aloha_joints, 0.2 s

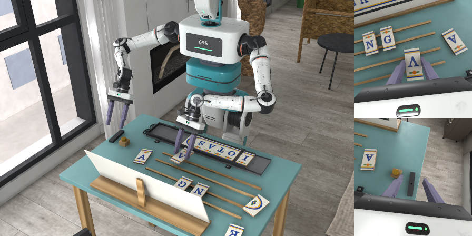R joints 47 65 -62 114 46 -61 47, 526 -302 80, 54 5 -84, 9 -100 0, 70. L joints 56 32 -72 102 38 -79 59, 545 110 59, 46 -6 -88, -13 -99 0, 54. Torso joints 399. Base. Camera 1782 928 1168, -71 -48 -52, -54 84 -4
[0.976, 0.554, -1.258, 1.776, 0.667, -1.382, 1.022, 0.42, 0.812, 1.133, -1.090, 1.986, 0.796, -1.066, 0.822, 0.55, 0.399, 0.000, 0.000, 0.000]

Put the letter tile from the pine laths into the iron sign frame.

[0.979, 0.754, -1.241, 1.872, 0.847, -1.210, 0.666, 0.35, 0.812, 1.133, -1.090, 1.987, 0.795, -1.067, 0.823, 0.55, 0.399, 0.000, 0.000, 0.000]
